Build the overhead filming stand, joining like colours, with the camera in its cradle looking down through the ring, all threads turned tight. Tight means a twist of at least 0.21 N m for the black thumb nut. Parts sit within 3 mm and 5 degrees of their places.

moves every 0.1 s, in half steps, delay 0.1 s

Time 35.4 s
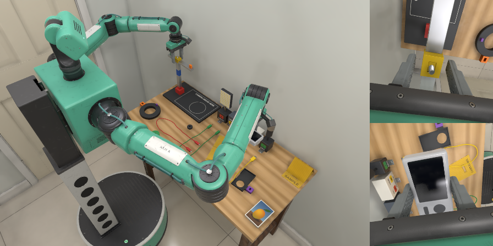C547 R559715432500600500425500434057e513670351 L480725587500600499426499433051e388674602

L496484501
L496462501
L499436491500496500500e510468495
L503416475500488500500e521456490
L506434449500476500500e526468488
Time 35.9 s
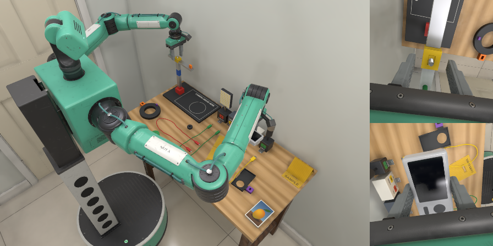C547 R559715433500600500425500434057e513670351 L480718587500600499427499432051e388670601

L513486417500462500500e538492484
L517528400500452500500
L518550398500450500500
L518560404500450500500
L516568410500448500500
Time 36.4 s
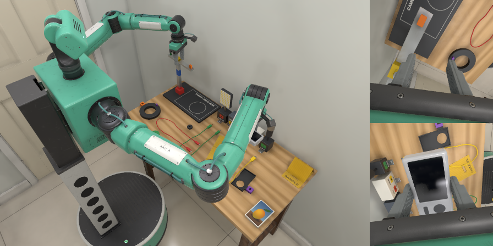C547 R559715432500600500425500434057e513669351 L485716565500600499456500410051e397668597

L512576415498450499503e546534474
L512580421498450499500
L513586424500450500500
L513588428500450500500
L513588428499450497504
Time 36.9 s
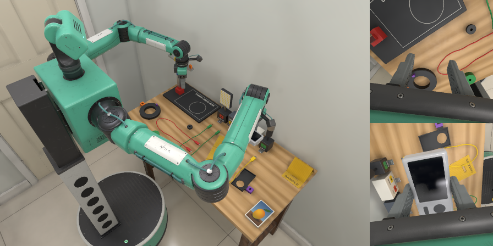C547 R559715432500600500425500434057e513670351 L489737542500600500502500400054e410679590

L512586428499452497500e540550461
L512586428500452500500
L513584430500450500500
L511590429500452500500
L511590436501456498500
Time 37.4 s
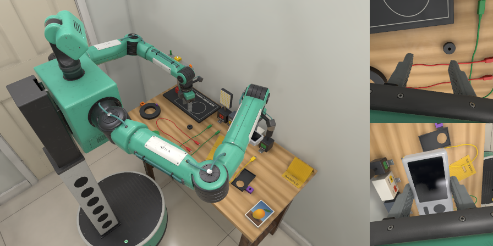C547 R559715432500600500425500434057e513670351 L494762522500600500547500412058e421693578

L508578456499468497500
L502564477498484499500e510536472
L498540495
L498516499501500498500
hold
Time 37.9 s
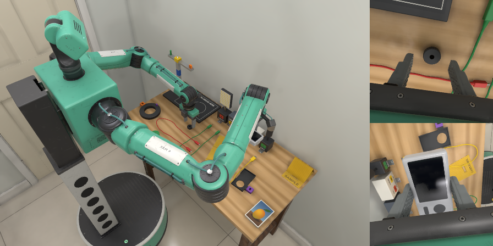C547 R559715432500600500425500434057e513670351 L496782511499600500567500426058e426705569

hold
hold
hold
L497496501
hold
hold
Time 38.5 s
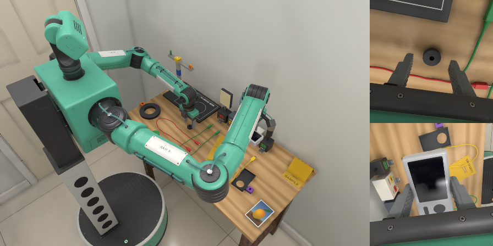C547 R559715432500600500425500434057e513670351 L496782512500600500567500426058e426706569

hold
L498510499
L499524497
L499530497
L498526499498500499500
L497514501
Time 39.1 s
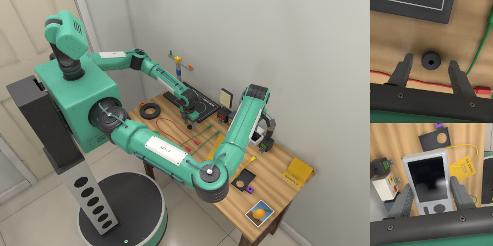C547 R559715432500600500425500434057e513670351 L496787511500600500567500426058e426708567

L497502501
hold
L498498499500500500460
L498498499500500500460
L498498499500500500460
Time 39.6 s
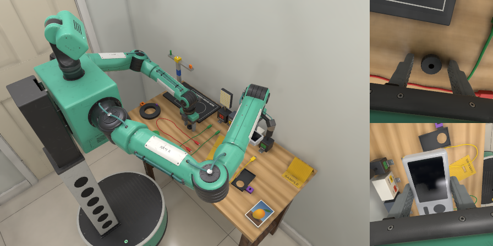C547 R559715432500600500425500434057e513670351 L496789511500600500567500426045e425709567

L498498499500500500490
L497498501500500500490
L496498501500500500490
hold
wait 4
L498476499
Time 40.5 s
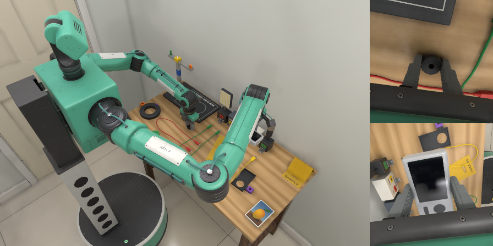C547 R559715432500600500425500434057e513670351 L496789511500600500567500426031e425710567

L497450501501498498500
L495424513500490500500e501460520
L490408526500478500500e493452531
L487402546500460500500e481456540
L484410562499446502500e471460545
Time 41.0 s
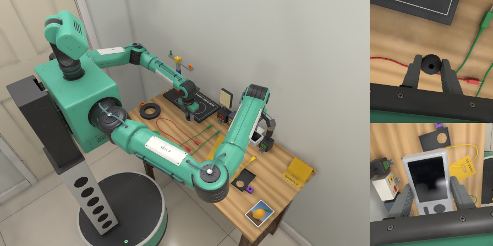C547 R559715432500600500425500434057e513670351 L495771515501600500576500434031e424702572

L483414570499438502500e466460545
L482414572500436500500
L483416570500438500500
L482414572500438500500
L480414572500438500500
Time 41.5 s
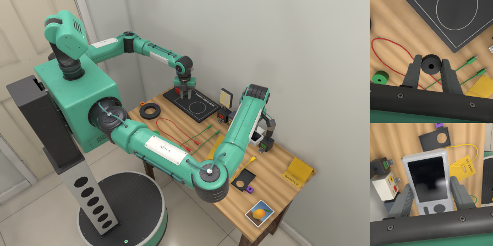C547 R559715432500600500425500434057e513670351 L491747535500600500599500488031e414691585

L483416570500438500500e471458528
L482420572499438502500e469454527
L481422576499438502500
L479428580500438500500
L479432586500438500500
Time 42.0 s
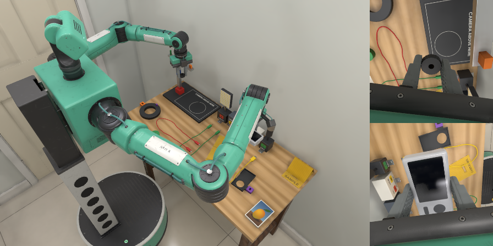C547 R559715432500600500425500434057e513670351 L487726555500600499589500545031e404680594

L479442592500436500500
L478448596500436500500
L476454595502438501500
L478464590502444501500e470478512
L485492565500462500500
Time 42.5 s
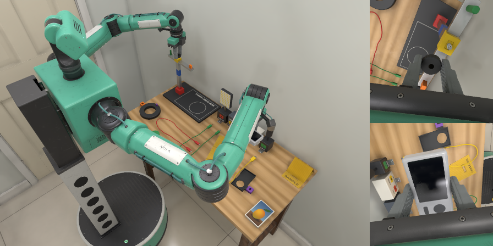C547 R559715433500600500425500434057e513670351 L481711580500600500548501588031e393673600

L491520531500480500500
L496520511
hold
hold
hold
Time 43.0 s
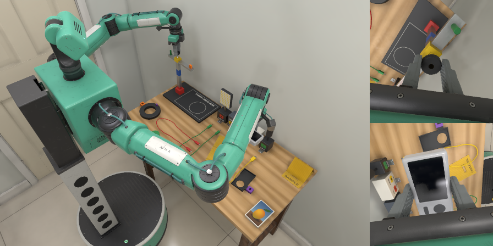C547 R559715432500600500425500434057e513670351 L480714587499600500535501594031e389673601

hold
L496500501
hold
L496500499
hold
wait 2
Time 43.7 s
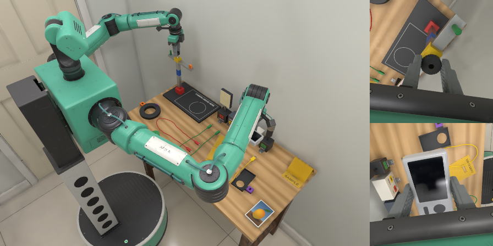C547 R559715432500600500425500434057e513670351 L480714587499600500535501594031e389673601

L498500499
L498504499
L499508497502500501500
L499508497
L498508499
L497508501
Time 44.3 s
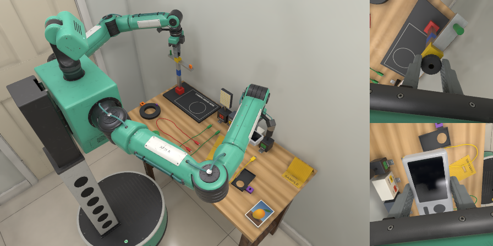C547 R559715432500600500425500434057e513670351 L480716586499600501535500594031e390674601

L497510501
L496510499
L496506499
L496498501
hold
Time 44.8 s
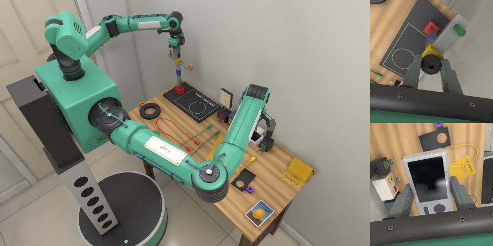C547 R559715432500600500425500434057e513670351 L480718587499600501535499594031e390675601

hold
L498498499
hold
hold
L496498501500546500500
L494498500500594500500
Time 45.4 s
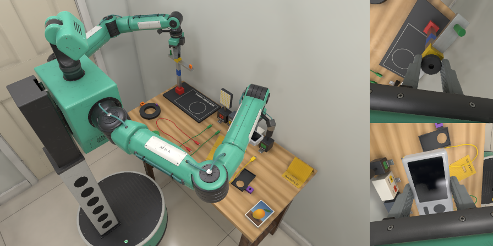C547 R559715432500600500425500434057e513670351 L480718587499600501535500594031e390675601

L494498500500612500500e500500500
L496498501499612502500
L496498501499612502500
L496498501499612502500e504494499
L496498501501612503500
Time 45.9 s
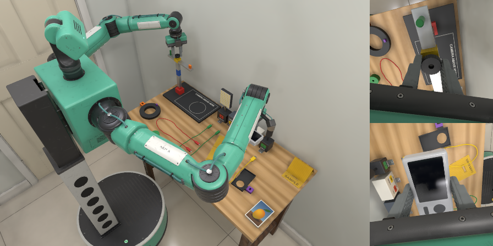C547 R559715432500600500425500434057e513670351 L480718587499600500598500522031e389676601

L496498501501612503500
L496498501499614502500e504498499
L496498501499612502500
L496498501499614502500
L496498499501612503500e504498499
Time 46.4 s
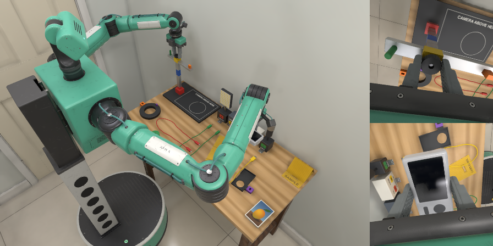C547 R559715432500600500425500434057e513670351 L480718587499600500566501425031e389675601

L496498499501612503500
L496498501499612502500
L497498501499612502500e504498499
L497498501499614502500
L496498501499612502500
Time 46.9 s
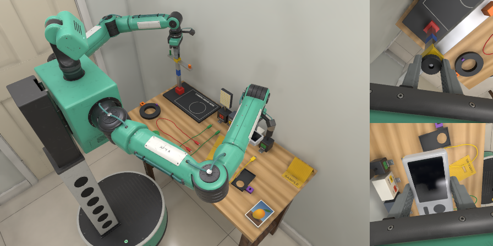C547 R559715432500600500425500434057e513670351 L480718587499600501466500406031e389674601

L496498501500612500500e502498501
L496498501500614500500
L496498499499614502500
L496498499499614502500e504498499
L496498501500606500511
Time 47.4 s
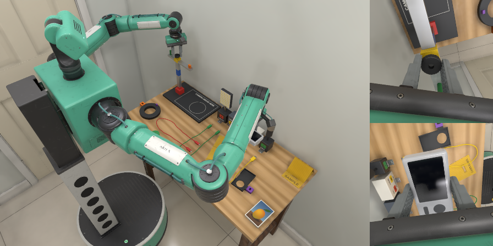C547 R559715432500600500425500434057e512670351 L480718587499600501401499484031e389674601

L496498501500568500500
hold
hold
L498498499500492500500
L498498499500450500500
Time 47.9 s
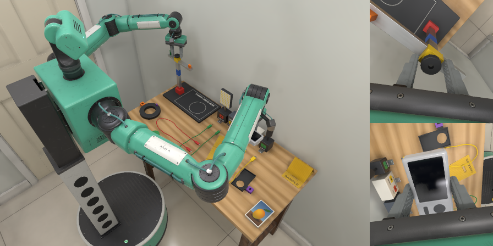C547 R559715432500600500425500434057e512670351 L480718587499600501406499534042e389674601

L497498501499406497500e504500499
L496500501499386497500
L496498501500384500500e504500499
L496498501500386500500
L498498499501384498500
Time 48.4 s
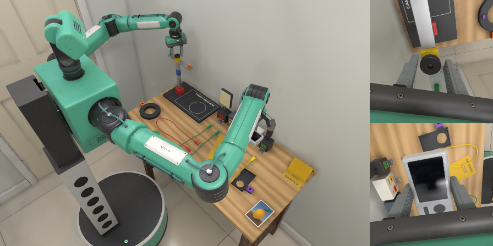C547 R559715432500600500425500434057e513670351 L480718587499600501410500456042e389674601

L498500499501384498500e504502499
L496498501500382500500
L496498501500382500500e504500499
L498498499501384498500
L497498501501384498500
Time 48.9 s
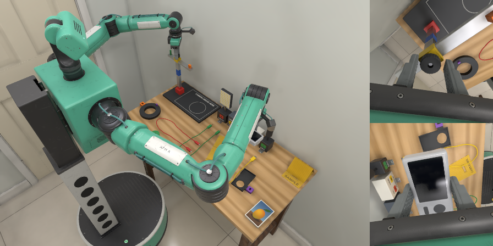C547 R559715432500600500425500434057e513670351 L480718587499600501499501400042e389674601

L496498501499384497500e502500501
L496500501499382497500
L496498501501384498500
L496498499500386500500e504500499
L498498499500382500500
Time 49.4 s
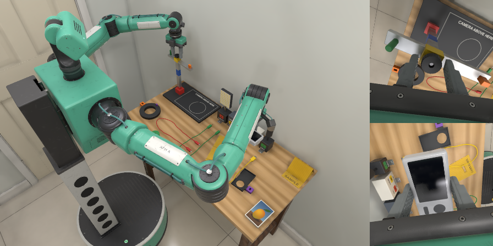C547 R559715432500600500425500434057e513670351 L480718587500600501589501454042e389675601

L497498501501382498500
L496498501501382498500
L496498501499384497500e500502500
L498500499501392498460
L498498499500434500500
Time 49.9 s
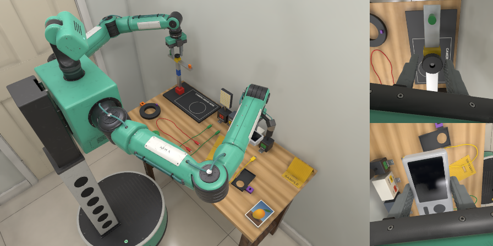C547 R559715432500600500425500434057e513670351 L480718587499600501580500560042e389676601

L496498499500476500500
hold
L496498501500508500500
L496500501500548500500
L497500501500592500500e503500499
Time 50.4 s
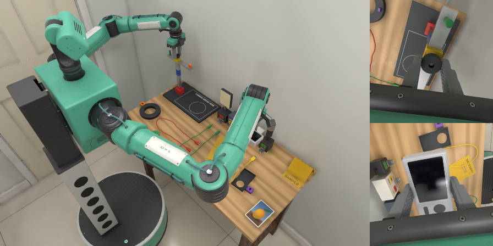C547 R559715432500600500425500434057e513670351 L480718587499600501561500579031e389676601

L497500501499614502500
L497500501499618502500e503496499
L496500499500618500500
L496500499500618500500
L496500501499618502500e504496499
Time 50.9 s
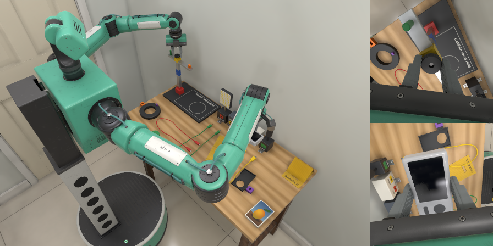C547 R559715432500600500425500434057e513670351 L480718587500600501600501491031e389675601

L497500501499616502500
L496500501499618502500
L496500499499616502500
L496500501499618502500e507498498
L496500501499618502500
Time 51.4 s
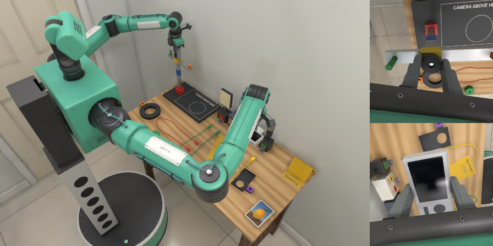C547 R559715432500600500425500434057e513670351 L480718587500600501537501407031e389675601

L496500501500616500500
L498500499500616500500e504498499
L498500499501616503500
L496500499502616501500
L496500501500616500500e504498501
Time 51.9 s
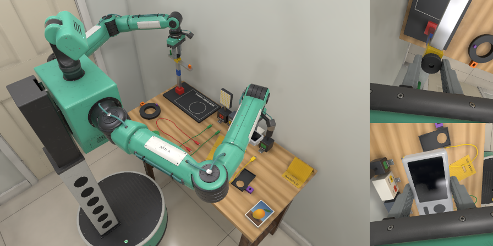C547 R559715432500600500425500434057e513670351 L480718587499600501433500426031e389674601

L497500501499618502500
L497500501499618502500
L496500499500608500500e504500499
L496500501500568500500
hold
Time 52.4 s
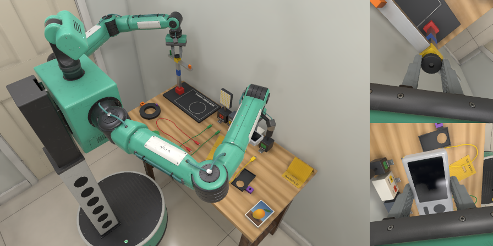C547 R559715432500600500425500434057e513670351 L480718587499600501403499524031e389674601

L496500501500504500500
hold
hold
L498500499500498500510
hold
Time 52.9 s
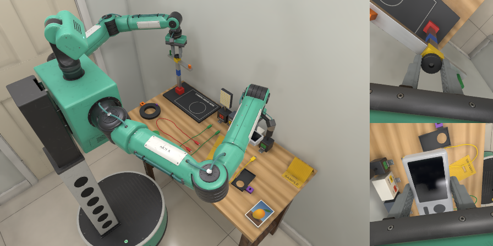C547 R559715432500600500425500434057e513670351 L480718587500600501406499535031e389674601

hold
hold
L496496501500492500500
L496496501500452500500
L497498501501406498500e504502499
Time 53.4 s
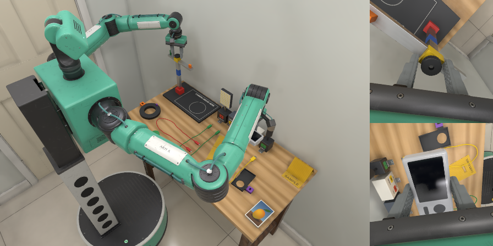C547 R559715432500600500425500434057e513670351 L480719587499600501405499532041e389674601

L497500501501386498500
L496498501501382498500e504502499
L496498499501382498500
L496498499499384497500e504502499
L498498499498384499500
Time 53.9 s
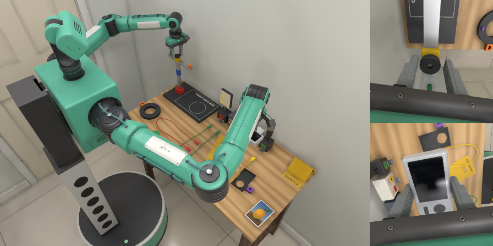C547 R559715432500600500425500434057e513670351 L480719587499600501422500437041e389674601

L497498501500384500500e507500498
L496498501500384500500
L496498501501384498500
L496498501501382498500e504500499
L496498501501382498500
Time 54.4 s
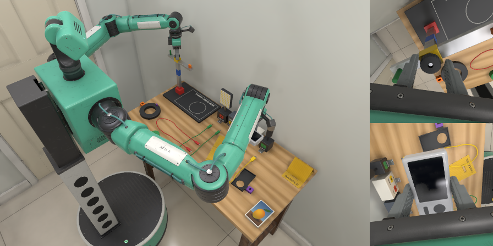C547 R559715432500600500425500434057e513670351 L480718587499600501521501402041e389675601

L498498499501382498500
L498500499499382497500e507502498
L497500501499384497500
L496498501500384500500
L496498501500384500500e505504498
